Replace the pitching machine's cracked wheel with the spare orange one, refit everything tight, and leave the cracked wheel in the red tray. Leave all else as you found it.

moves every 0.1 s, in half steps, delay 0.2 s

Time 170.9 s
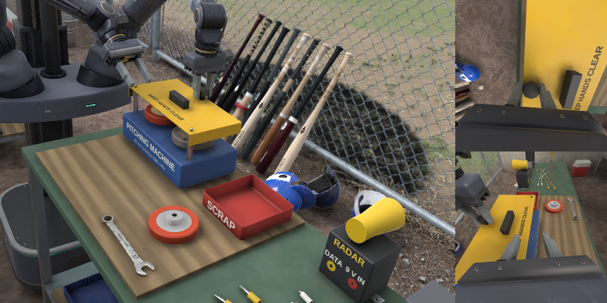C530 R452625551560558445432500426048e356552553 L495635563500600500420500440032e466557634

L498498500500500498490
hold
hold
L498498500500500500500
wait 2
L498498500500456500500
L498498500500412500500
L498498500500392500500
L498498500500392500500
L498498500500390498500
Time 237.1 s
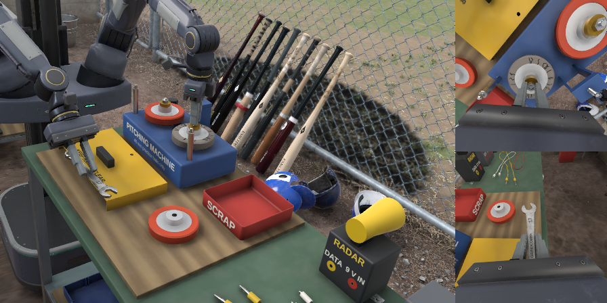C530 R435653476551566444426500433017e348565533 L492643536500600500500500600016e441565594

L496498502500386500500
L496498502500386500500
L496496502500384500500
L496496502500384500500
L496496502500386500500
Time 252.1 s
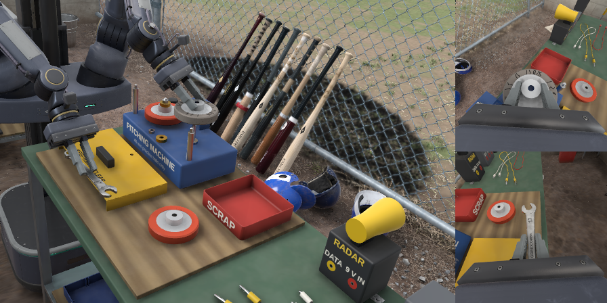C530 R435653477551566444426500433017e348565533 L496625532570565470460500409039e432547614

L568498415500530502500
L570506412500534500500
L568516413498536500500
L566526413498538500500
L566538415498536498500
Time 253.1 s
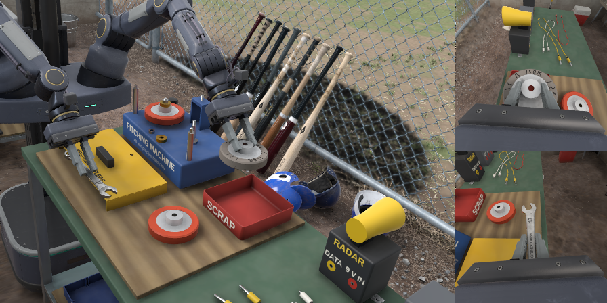C530 R435653476550566444426500433017e348565533 L528640492545565439419500441039e469584598

L505566490
L500550496
L496520500
L496506502
hold
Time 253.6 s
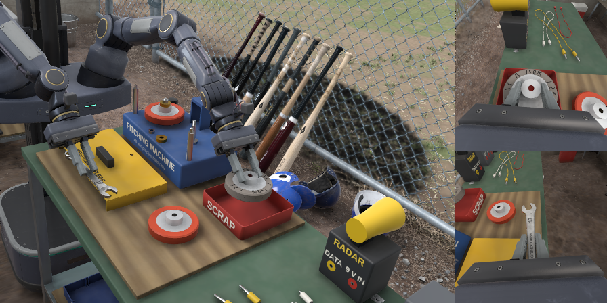C530 R435653477550566444426500433017e348565533 L531656489544565438418500442039e471596593

hold
L496516506
L497538510
L497552510
L498548506
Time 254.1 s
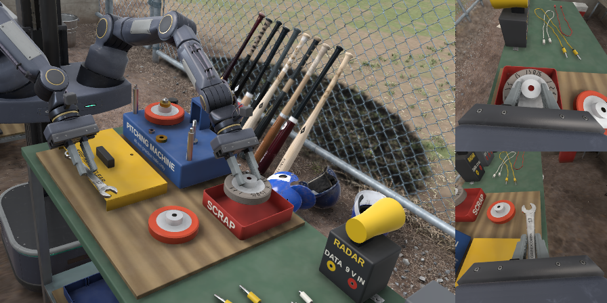C530 R435653476551566444426500433017e348565533 L531660490544565438418500442039e471597593

L498544504
L498536504
L498520502
L498506502500500500516
hold
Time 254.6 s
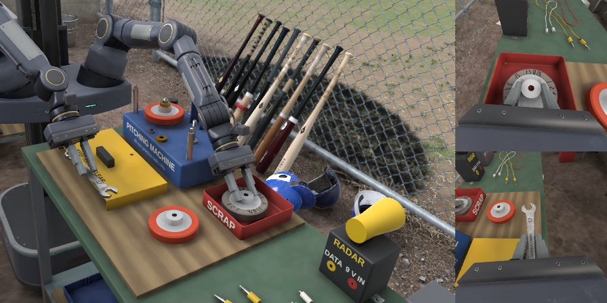C530 R435653476550566444426500433017e348565533 L531671490544564438418500442040e471602591

hold
hold
hold
hold
hold
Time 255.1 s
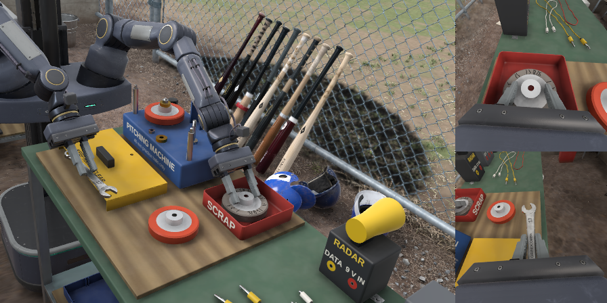C530 R435653476551566444426500433017e348565533 L531671490544565438418500442055e471603591

hold
L498474502
L498448502
L492424501
L486416497500500500504
L473408490498502500500
L459408485
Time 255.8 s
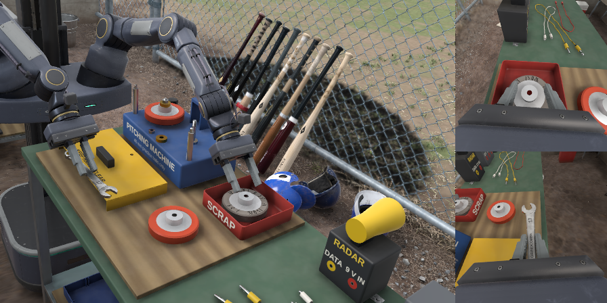C530 R435653476550566444426500433017e348565533 L529657490544565438418500442055e470595594

L440420479498502498500
L423438470
L409460463498502498500
L401480461498504498500
L403504463
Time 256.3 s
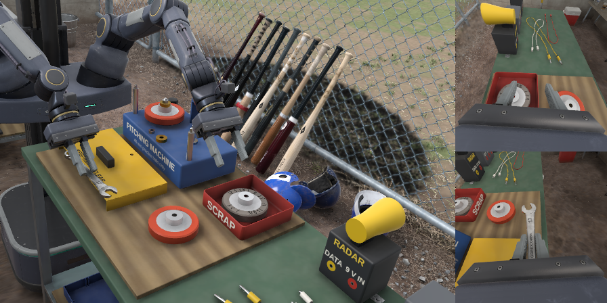C530 R435653476550566444426500433017e348565533 L513639483544563436417500444059e461583592

L407524465498502498500
L415550466496502498500
L428566471496504498500
L444572480
L457570485
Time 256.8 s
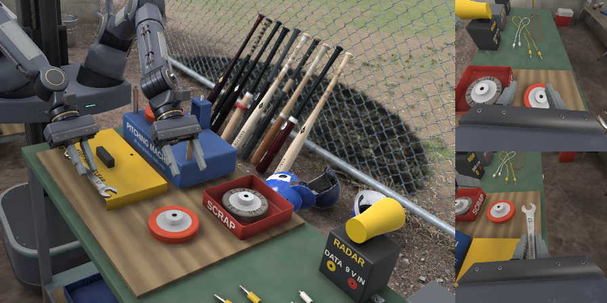C530 R435653476551566444426500433017e348565533 L490648473543561433416500446059e446582583

L469556490
L480538496
L490518499
hold
L500496502498500500500
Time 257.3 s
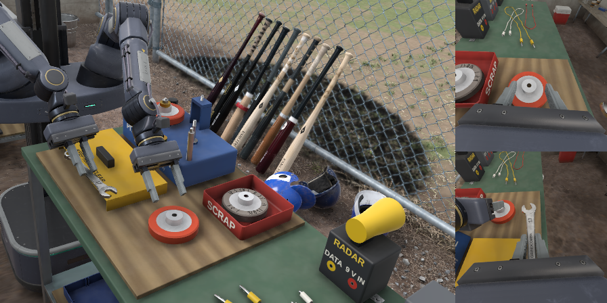C530 R435653476551566444426500433017e348565533 L483662470543561433416500447059e439589577

hold
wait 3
L500498504
L502498504
hold
L500498504
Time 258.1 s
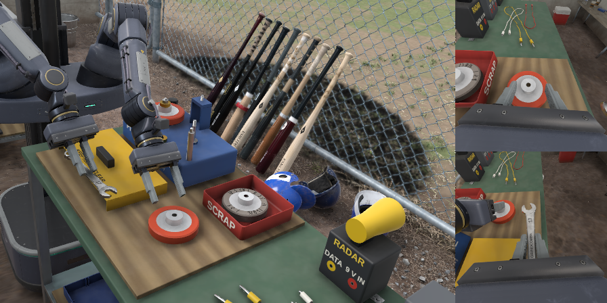C530 R435653476551566444426500433017e348565533 L483661470542560432415500447059e439589577

hold
hold
L510514493
L517530485
L521538484
L517532487
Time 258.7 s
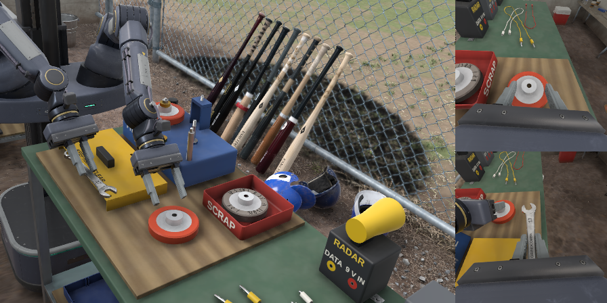C530 R435653476551566444426500433017e348565533 L485666468542560433416500446059e441593576

L511526491
L506522494500502498500
L502512498
L500504502
hold
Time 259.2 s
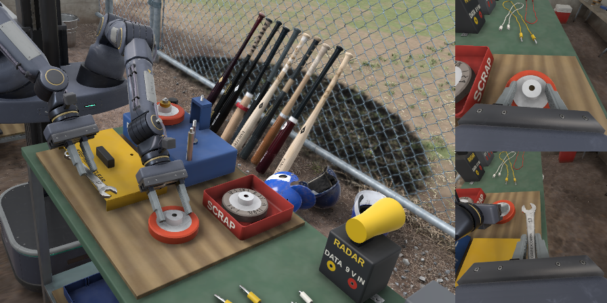C530 R435653476551566444426500433017e348565533 L488672465542560432415500447059e444602574

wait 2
L500498502500500500460
L500498502500500500460
L500498502500500500460
L498498502
L498498504500500500460
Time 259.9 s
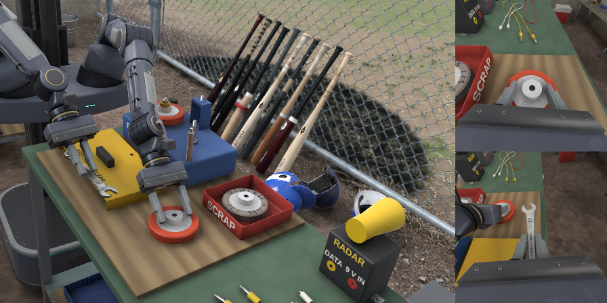C530 R435653476551566444426500433017e348565533 L488672465542560432415500447059e444603574

L500498504500500500460
L500498504
hold
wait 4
L500472502
L498444504
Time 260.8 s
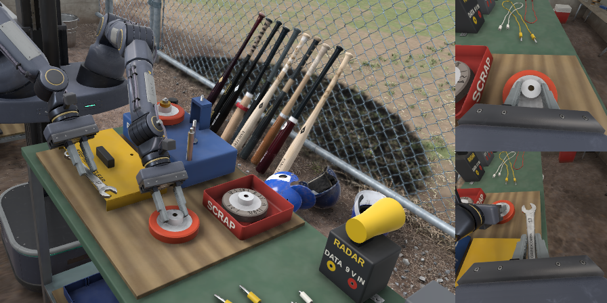C530 R435653476551566444426500433017e348565533 L488672465542560432415500447039e444603574

L498416506
L497408512498498500500
L500400522502494502500
L503400534506490506500
L504400546509484507500
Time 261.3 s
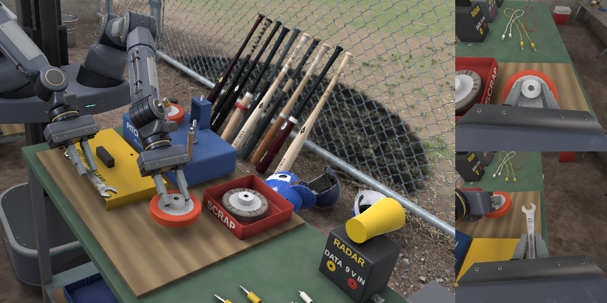C530 R435653476551566444426500433017e348565533 L488655467543561433416500446039e445590579

L502402556511480509500
L503410566511478509500
L506422578511474507500
L507436594506470506500e477432544
L508452606504468504500e472428552
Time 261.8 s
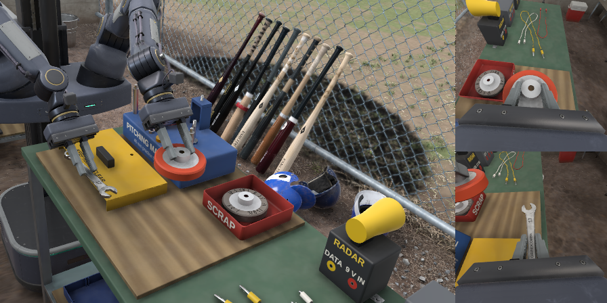C530 R435653476551566444426500433017e348565533 L489630483549570448427500431039e444572589

L511472612500468498500e470432554
L511484618495468492500
L511494614493472490500
L511498616493476488500
L510502610493480486500
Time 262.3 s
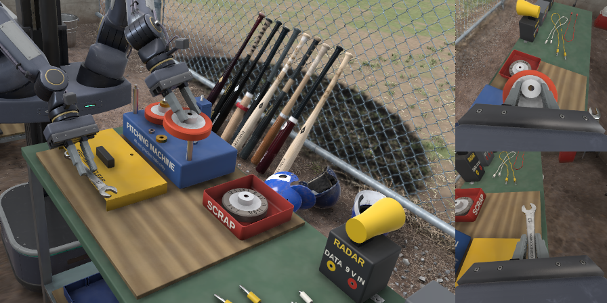C530 R435653476551566444426500433017e348565533 L491623511563568462448500414039e436554604

L508504604495482486500
L506514578495486492500
L504526552498492494500
L502534530
L499532516
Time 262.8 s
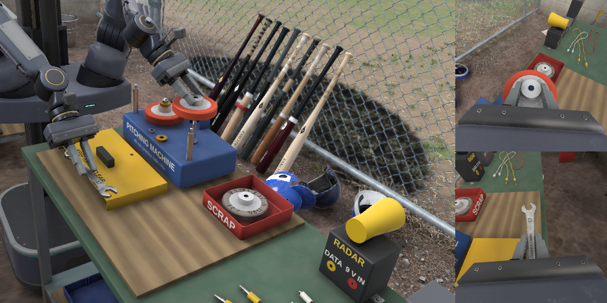C530 R435653476551566444426500433017e348565533 L493626534573560468460500408039e428546613

L499520508
hold
hold
hold
hold
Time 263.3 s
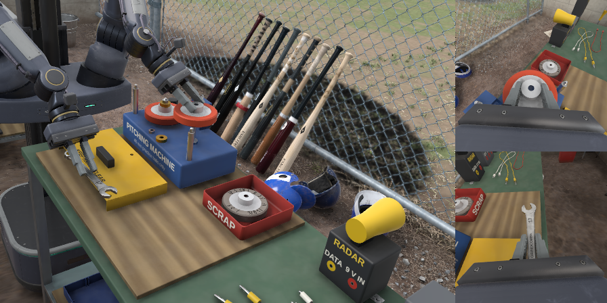C530 R435653476551566444426500433017e348565533 L493631535574560469461500408039e427547611

hold
L500498500
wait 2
L498496502
hold
L498498502
L498510502
L496522502
L498526502
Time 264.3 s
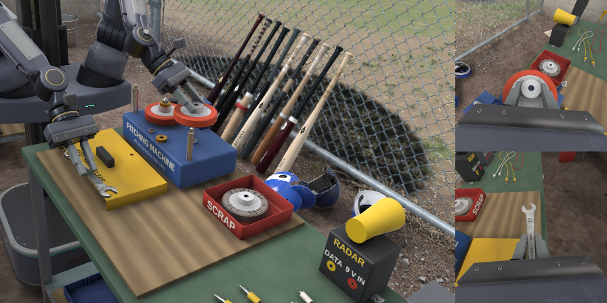C530 R435653476551566444426500433017e348565533 L493632535574560469461500408039e427548610

L498522502
L498514504
L498506502
L498500502
hold
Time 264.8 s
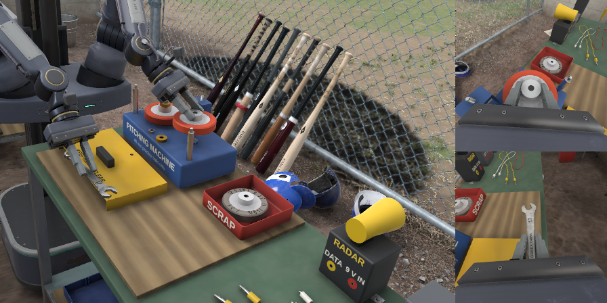C530 R435653476551566444426500433017e348565533 L493638535574560469461500408039e426550607

hold
L498518502
L498540502
L498550502
L498540502
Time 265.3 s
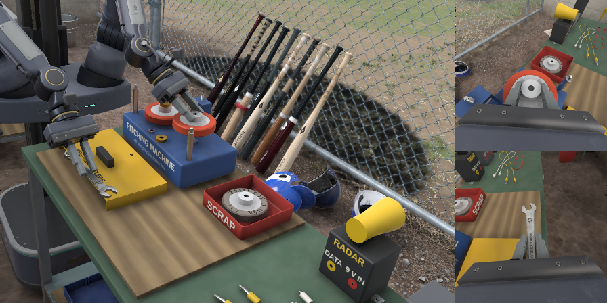C530 R435653477551566444426500433017e348565533 L493641535574560469461500408039e425552603

L498524502
L498510502500500500521
hold
hold
hold
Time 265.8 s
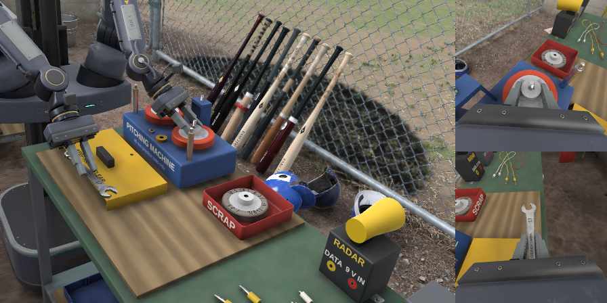C530 R435653476551566444426500433017e348565533 L493649535574560469461500408039e424555599

hold
hold
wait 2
L498474502
L494450502
L476446504500496500500
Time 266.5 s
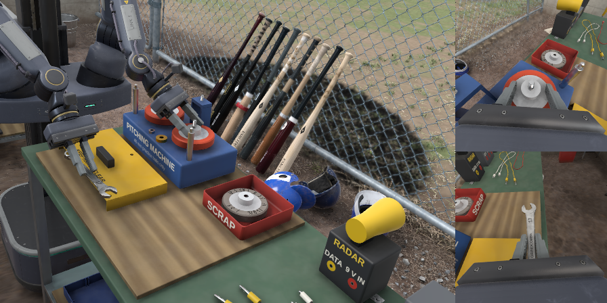C530 R435653476551566444426500433017e348565533 L493648535574560469461501408060e424554600

L456460503500492502486
L430490501500488502500
L412516503500482502500
L408530505500482500500
L420528504500484502500
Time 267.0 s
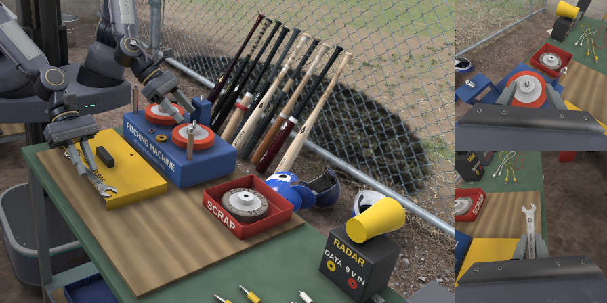C530 R435653477550566444426500433017e348565533 L482640535575561474467500406060e419550604

L438522503500488502500
L458514503
L478508504500498500500
hold
hold
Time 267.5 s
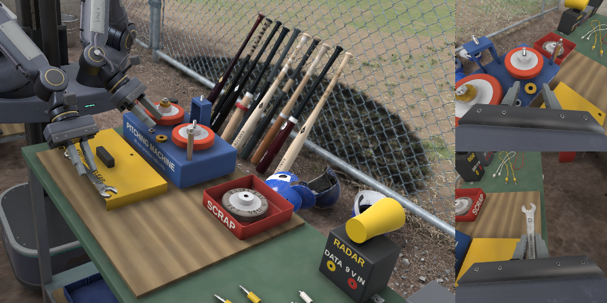C530 R435653476551566444426500433017e348565533 L465646536577561482477500403046e411553600

hold
hold
L514512499
L526528496
L530536494
L524534496
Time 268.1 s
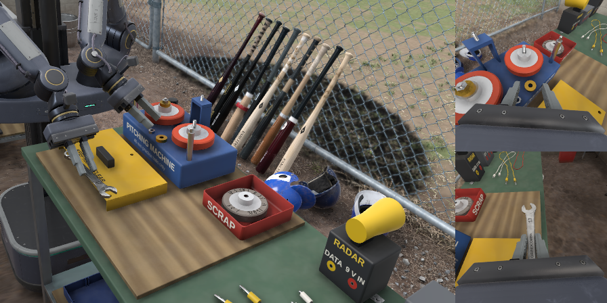C530 R435653476551566444426500433017e348565533 L466648535577561482477500403046e412555598

L516528499e496522476
L510522499
L506514502
L502506502
hold
